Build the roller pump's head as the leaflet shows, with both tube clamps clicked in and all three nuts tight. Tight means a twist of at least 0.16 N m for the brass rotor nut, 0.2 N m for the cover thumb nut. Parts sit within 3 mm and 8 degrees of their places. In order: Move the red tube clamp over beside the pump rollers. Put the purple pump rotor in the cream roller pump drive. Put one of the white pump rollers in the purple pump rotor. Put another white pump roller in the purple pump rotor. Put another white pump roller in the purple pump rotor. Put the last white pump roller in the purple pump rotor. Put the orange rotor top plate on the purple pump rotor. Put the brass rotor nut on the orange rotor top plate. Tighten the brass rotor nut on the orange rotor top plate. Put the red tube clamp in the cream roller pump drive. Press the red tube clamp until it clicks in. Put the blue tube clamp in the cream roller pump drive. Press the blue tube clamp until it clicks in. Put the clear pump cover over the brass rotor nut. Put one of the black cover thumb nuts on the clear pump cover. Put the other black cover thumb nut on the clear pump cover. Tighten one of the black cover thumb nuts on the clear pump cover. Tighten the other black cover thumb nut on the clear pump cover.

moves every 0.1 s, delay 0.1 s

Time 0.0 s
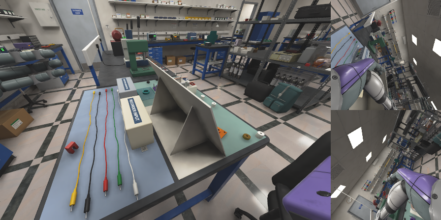C537 R544474325426485565566498575096t515488623i521606624m504606625r487607622e613536282 L448510293594483530526478406096t515512623i521394624m504394625r487393622e398579222 E476537

hold
R500498500 L500498500
R501493499e501493498 L500493499e496490494
R501486499e501487498 L500486499e494480490
R501480498e501480497 L500480499e494473489
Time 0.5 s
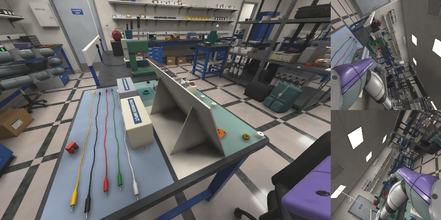C537 R544473325426485565566498575096t515488623i521606624m504606625r487607622e613536281 L448509293594483530526478406096t515512623i521394624m504394625r487393622e397580221 E476537

R500476499500500500500e503474494 L501475500e494470492
R500471499e505468490 L500471500501500500500e494467495
R500471499501500500500e505468490 L500470499e495468496
R500476499e503474494 L500476499e498473496
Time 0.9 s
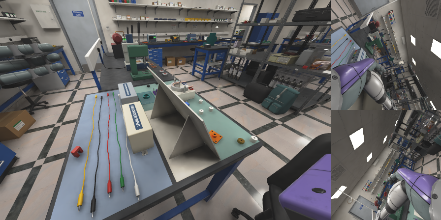C537 R544471326426485565566498575096t515488623i521606624m504606625r487607622e614533280 L448507295594483530526479406096t515512623i521394624m504394625r487393622e393574220 E476537

R500477500e502476496 L500477499e499474496
R501479500e501479497 L500480500e500476495
R501478499e502478496 L500479500e500475495
R500479499e502477495 L501479500e500475495
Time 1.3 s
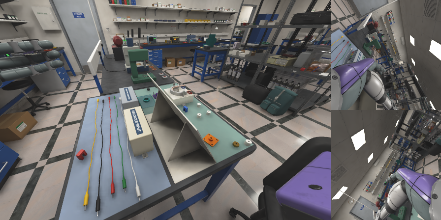C537 R543471328426485565566498575096t515488623i521606624m504606625r487607622e614533280 L447507297594483530526479406096t515512623i521394624m504394625r487393622e392574221 E476537

R500478499e503476494 L500478499e501475495
R500480499500500501500e502478496 L500479499500500501500e502476494
R500478499e502476494 L500478500e502474493
R500478500500500500500e503475493 L500478501e502473492
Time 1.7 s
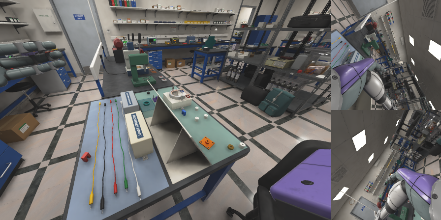C537 R542472330426484565566498575096t515488623i521606624m504606625r487607622e614533281 L446507300594484529526480406096t515512623i521394624m504394625r487393622e391574222 E476537

R500477501e504473492 L500478500e503473491
R499482502e503477494 L500482501e505476490
R499489503499500500500e500485498 L499490502499500499500e506481488
R498497504e500491499 L499497503e504488490
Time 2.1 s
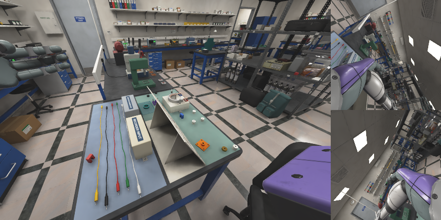C537 R539474336426484565566498575096t515488623i521606624m504606625r487607622e613534283 L443510305594484529526480406096t515512623i521394624m504394625r487393622e390574223 E476537

R498502504499500499500e500497499 L499502503
Re501499498 L499502501499500500500
L500498499
hold
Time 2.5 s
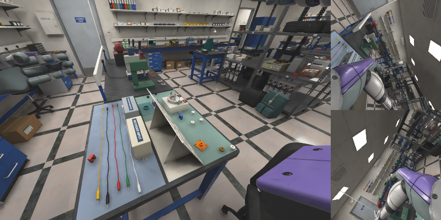C537 R538478339426486565566498575096t515488623i521606624m504606625r487607622e612535285 L442514307594483529526478406096t515512623i521394624m504394625r487393622e390574222 E476537

hold
Lm500501500
Li498500500m500515500r500508501
Li496500500m500547485r500538496
Li495500500m501555465r502563471
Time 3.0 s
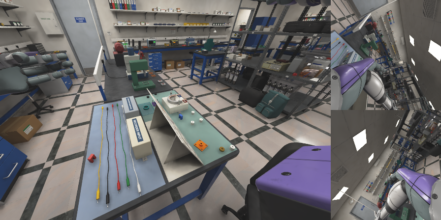C537 R538478339426485565566498575096t515488623i521606624m504606625r487607622e612535285 L442514308594483530526478406096t515512623i521394624m504397625r487395622e390574222 E476537

Lm502543453r502555450
Li498500500m502519463r503529453
Lr501506472
Lr500500490
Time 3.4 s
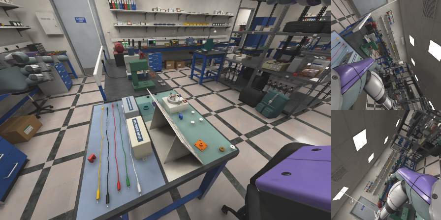C537 R538477339426485565566498575096t515488623i521606624m504606625r487607622e612535285 L442514307594483530526478406072t515512623i516396624m506455580r490460577e390574222 E476537

Lr500499495
L498505500499498501500t500495501i499505501
L494515501498496503500t500489501i499511501
L490527503496493506500t500488501i500512501
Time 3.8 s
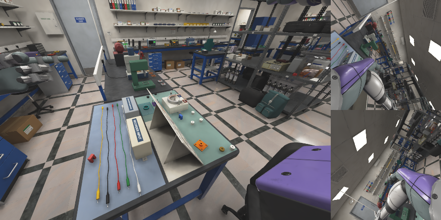C537 R538477339426485565566498575096t515488623i521606624m504606625r487607622e612535284 L442514308594484531527478406070t515511623i515396624m506457575r490460566e390574221 E476537

L487537504494491509500t500487500i500513500
L485544505493489510500t500488500i500513500
L484546505493488510500t500487500i500513500
L484547506493488511500t500486500i500513500
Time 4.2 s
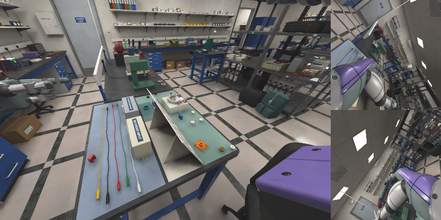C537 R538477339426485565566498575096t515488623i521606624m504606625r487607622e612535285 L437529310591497542540475412046t515495624i515413625m506457575r490460566e389575213 E476537

L484547506492488511500t500488500i500512500
L484547506492488511500t500490500i500510500
L484549506492488511500t500492500i500505500
L485547506493488511500t500498500i500503500
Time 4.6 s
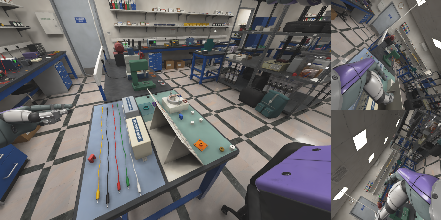C537 R538477339426485565566498575096t515488623i521606624m504606625r487607622e612535285 L429552313579518558561474425022t515480624i515429625m506457574r490460566e391577203 E476537

L485547506493488511500t500497500
L485547506493488511500t501493498i501509498m500500499r500500499
L485546506493488510500t500499500i500501500m500499500r500501500
L485547507493488510500t500493499i500507499m500500499r500500499
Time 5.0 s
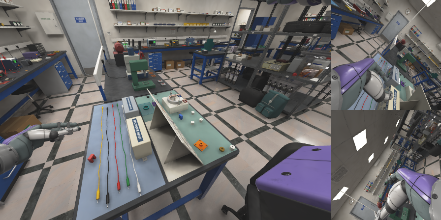C537 R538477339426485565566498575096t515488623i521606624m504606625r487607622e612535285 L423570315567533567574477437017t515476624i515432625m506457574r490460566e394582201 E476537

L485548507492488511500t499503501i499496501m500500501r500500501
L485547507492488511500
L484549507492487511500
L485548507493487511500e519520508
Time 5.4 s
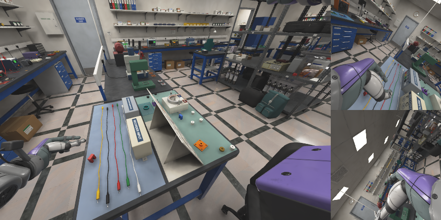C537 R538477339426485565566498575096t515488623i521606624m504606625r487607622e612535285 L416591318549550572587483453015t515474624i515432625m506457574r490460566e400590202 E476537

L486547507493488511500e519518509
L486545507493488510500e520517511
L486544507493489510500e521516512
L490537505495491508500e518513509
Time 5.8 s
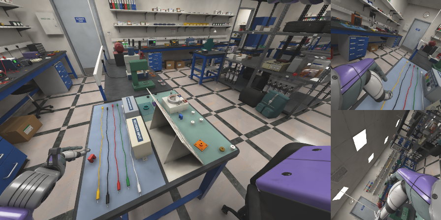C537 R538477339426485565566498575096t515488623i521606624m504606625r487607622e612534284 L409611321527563573595493470017t515476624i515431625m506457575r490460566e409597206 E476537

L494528503497495505500
L497518501
L499508500500499501500
hold
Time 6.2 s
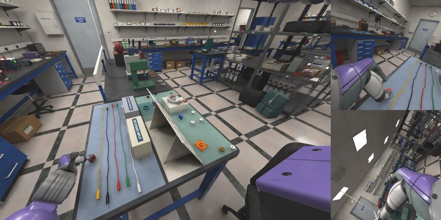C537 R538477339426485565566498575096t515488623i521606624m504606625r487607622e612534284 L405624323516568571598500478017t515476624i515431625m506457575r490460566e414601208 E476537

hold
L502506503500498499500
L504513505500496499500t500496500i500503500
L504516504500496500500t500494500i500505500
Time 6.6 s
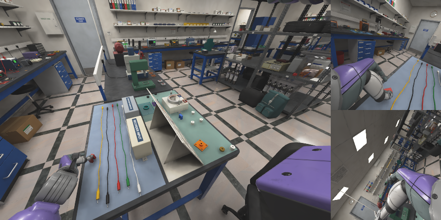C537 R538477339426485565566498575096t515488623i521606624m504606625r487607622e612535284 L405625323515568572598500480017t515476624i515431625m506457575r490460566e416602209 E476537

L502514502
L501508500t500495500i500505500
Lt500496500i500505500
Lt500496500i500505500
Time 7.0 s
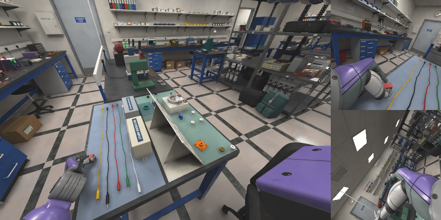C537 R538477339426485565566498575096t515488623i521606624m504606625r487607622e612534284 L406630324512568572599500483009t515470624i515436625m506457575r490460566e420604210 E476537

Lt500496500i501505500
Lt500499500i500502500
Lt501495498i501506498m500500499r500500499
Lt501490496i502510496m500500497r500500497
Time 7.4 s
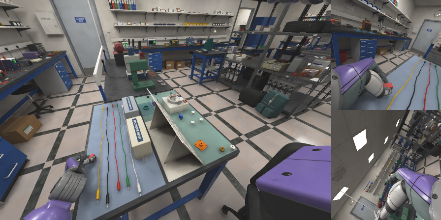C537 R538477339426485565566498575096t515488623i521606624m504606625r487607622e612534284 L406630324512568572599500483005t515468625i516439626m506457575r490460566e420604210 E476537

Lt501487495i502513495
Lt501487496i502511496m500500497r500500497
L499498500i502511496m500500497r500500497
L499487500m500500497
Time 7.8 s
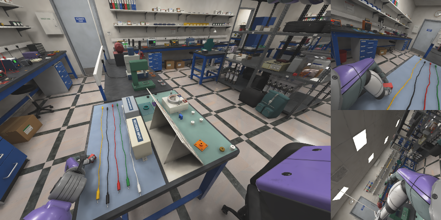C537 R538477339426485565566498575096t515488623i521606624m504606625r487607622e612535284 L406630324512568572599500483003t515467624i516441625m506457572r490460563e420604210 E476537

L500474498m500500497r500500497e490494501
L501463492500506500500e479488493
L502459486500512500500i501512496m500500497r500499497e469481484
L502457481500517500500
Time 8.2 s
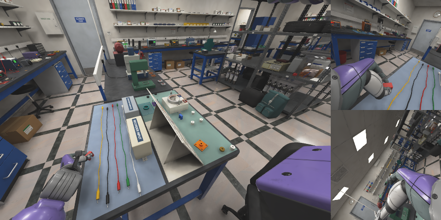C537 R538477339426485565566498575096t515488623i521606624m504606625r487607622e612535284 L407619322516568571598500478003t515466624i517440625m506456568r490460560e412600207 E476537

L503457478500519500500
L503458477500520500500m500500497r500499498
L503458477500521500500
L503458478500520500500e463448474
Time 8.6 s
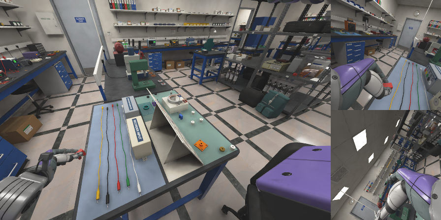C537 R538477339426485565566498575096t515488623i521606624m504606625r487607622e612534284 L408603314532568566590500456003t515466624i516440625m507456566r490458558e400589199 E476537

L503461479500519500500t502488497m500499498r500499499e469446477
L503467483500516499500e477451481
L502476488500511499500
L501487494500506500500
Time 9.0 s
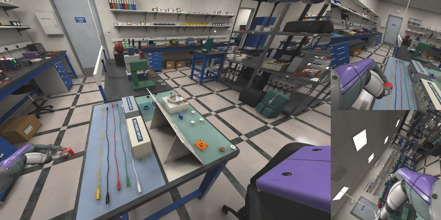C537 R538477339426485565566498575096t515488623i521606624m504606625r487607622e612534284 L410588305548568555576500435004t515466624i516440625m507455563r490457556e388569190 E476537

L500496498
hold
hold
L500500500 E498500
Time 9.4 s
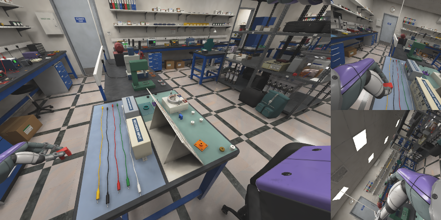C537 R538477339426485565566498575096t515488623i521606624m504606625r487607622e612535284 L410585303550568553572500431004t515466624i516440625m507455563r490457556e386564188 E476537

E483501
E455504
E420507
E388509
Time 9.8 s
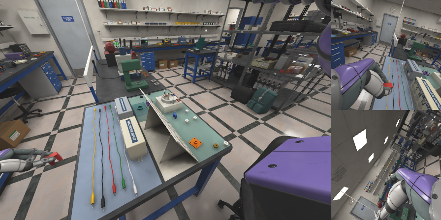C537 R527477342420485558559498581096t515488623i521606624m504606625r487607622e606534295 L404584294545568557579500438004t515466624i516440625m507455563r490457556e390564177 E470537

E366511
E358511
E367510
E391508
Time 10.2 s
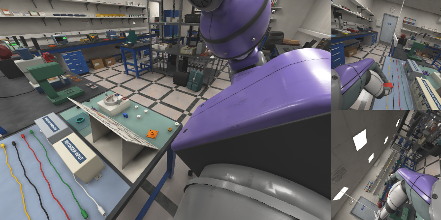C540 R464476340401485508508498600096t515488623i521606624m504606625r487607622e557534341 L383583236509568572599500488004t515466624i516440625m507455563r490457556e432563129 E439540

E427506
hold
hold
hold
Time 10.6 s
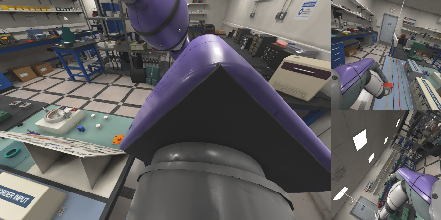C541 R432475324404485477477498597096t515488623i521606624m504606625r487607622e519533353 L387583200486568572598500519004t515466624i516440625m507455563r490457556e466562113 E421541

hold
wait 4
R499501499499499499500
R497502497497497499500
R496504495496496498500
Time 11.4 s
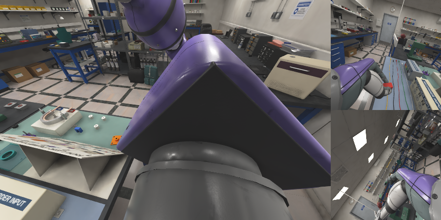C541 R430476324404486476476499597096t515488623i521606624m504606625r487607622e518533354 L387583199485568572598500520004t515466624i516440625m507455563r490457556e467562113 E420541

R494506492495494497500
R493508490493492496500
R492510488491491495500
R491512486488489495500
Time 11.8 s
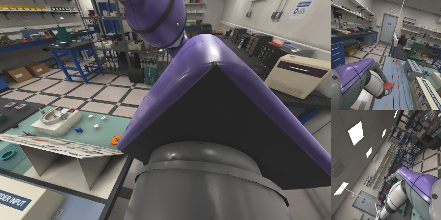C541 R428478320406487469468507594096t515488623i521606624m504606625r487607622e519531353 L387583199485568572598500520004t515466624i516440625m507455563r490457556e467562113 E420541

R491513484486488494500
R491514483484487493500
R493514481482487492500
R494514479478486491500
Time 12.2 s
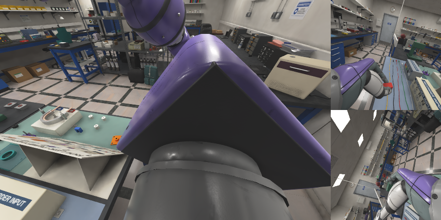C541 R424484312412487454453531582096t515488623i521606624m504606625r487607622e521528353 L387583199485568572598500520004t515466624i516440625m507455563r490457556e467562113 E420541

R495513479475486490500
R496511478472486489500
R498509479469487488500e509487497
R499506479465488488500e509488497
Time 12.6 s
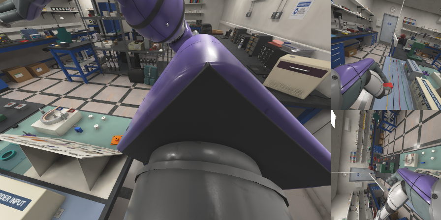C541 R423489304419481444446561558096t515488623i521606624m504606625r487607622e523525353 L387583199485568572598500520004t515466624i516440625m507455563r490457556e467562113 E420541

R500502481462489487500e507489497
R500498483460491486500e506488497
R500494487457492485500e508486496
R499490491455494485500e508486495
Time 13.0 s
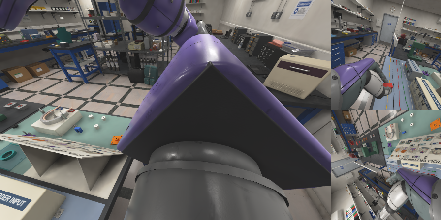C541 R423489296423465447455589508096t515488623i521606624m504606625r487607622e526520351 L387583199485568572598500520004t515466624i516440625m507455563r490457556e467562113 E420541

R497485497453496485500e507486495
R494483502450498483500e506485495
R492480509447501483500e507484494
R490481516447503483500e507485494
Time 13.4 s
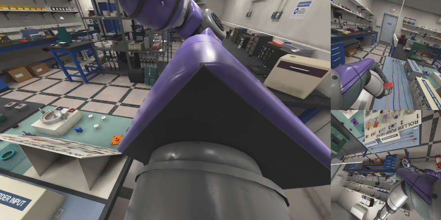C541 R421483295416454471475580445096t515488623i521606624m504606625r487607622e529513349 L387583199485568572598500520004t515466624i516440625m507455563r490457556e467562113 E420541

R488481524446505484500e506485493
R486483532444507485500e506485493
R485487539443509485500
R486490545443511486500
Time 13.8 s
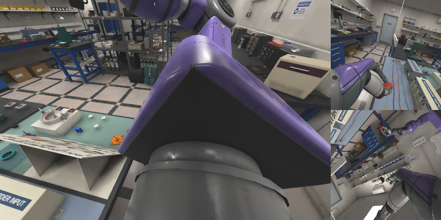C541 R416476306406468511482521404096t515488623i521606624m504606625r487607622e532506346 L387583199485568572598500520004t515466624i516440625m507455563r490457556e467562113 E420541

R486496549442514487500
R489502552443516489500e505483490
R493508555443518490500e504484490
R497515555445519491500e504485490
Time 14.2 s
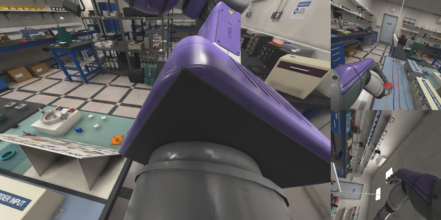C541 R410476331410515541459441430096t515488623i521606624m504606625r487607622e535498341 L387583199485568572598500520004t515466624i516440625m507455563r490457556e467562113 E420541

R502519554446521493500
R507524551448523494500
R512527546450524495500
R516530541451525496500
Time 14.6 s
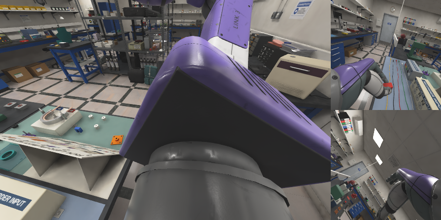C541 R411484351424552540442419494096t515488623i521606624m504606625r487607622e536492338 L387583199485568572598500520004t515466624i516440625m507455563r490457556e467562113 E420541

R520533535453527497500
R524534529456528497500e501486489
R529538526458530495500e500484487
R537544526461533492500e498485489
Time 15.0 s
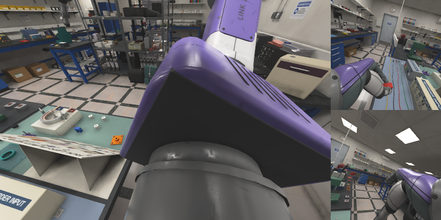C541 R420499365439577521451443566096t515488623i521606624m504606625r487607622e536487333 L387583199485568572598500520004t515466624i516440625m507455563r490457556e467562112 E420541

R547555529465537487500
R555558529473536481500
R559556526480532477500e492496499 Lt500488496
R562551521484528475500e492499502
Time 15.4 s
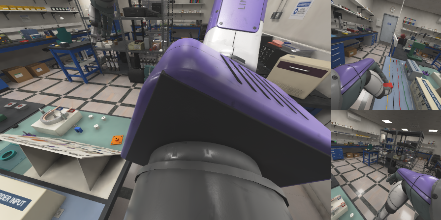C541 R443524377463593503496495600096t515488623i521606624m504606625r487607622e534483330 L387583199485568572598500520004t515466624i516440625m507455563r490457556e467562113 E420541

R561543515487525475500e492500503
R560534509489522475500e492500503
R556527505491520476500e493501503
R552522501491518478500e493501503
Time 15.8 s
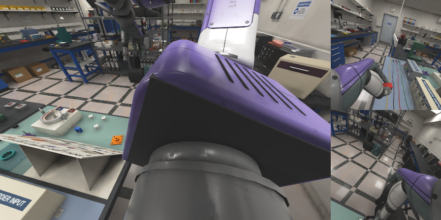C541 R466539382491599494528509596096t515488623i521606624m504606625r487607622e533483331 L387583199485568572598500520003t514466624i516440625m507455563r490457556e467562113 E420541

R545516498492515481500e494500503
R540511496493513483500e495500503
R535507494494512485500e495501503
R528505494495510487500e495501502
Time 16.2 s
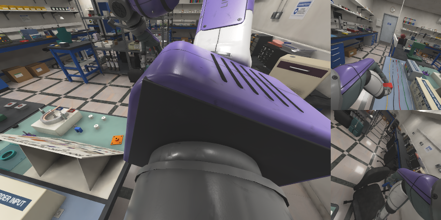C541 R487546381516597481553508585096t515488623i521606624m504606625r487607622e531483332 L387583199485568572598500520003t514466624i516440625m507455563r490457556e467562113 E420541

R522503495495508489500e496501502
R517501496496506492500e497501501
R511501497498504495500e498501501
R506500498499503497500
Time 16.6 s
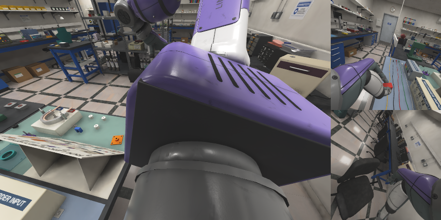C541 R497547378527592471564505577096t515488623i521606624m504606625r487607622e530483333 L387583199485568572598500520003t514466624i516440625m507455563r490457556e467562113 E420541

Lt502488496i502512496
hold
hold
E502500
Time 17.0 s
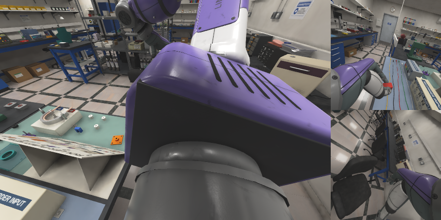C541 R499547378529591470566504575096t515488623i521606624m504606625r487607622e530483333 L387583199485568572598500520003t515466624i516440625m507455563r490457556e467562113 E420541

E514499
E535499
E564498
E593497
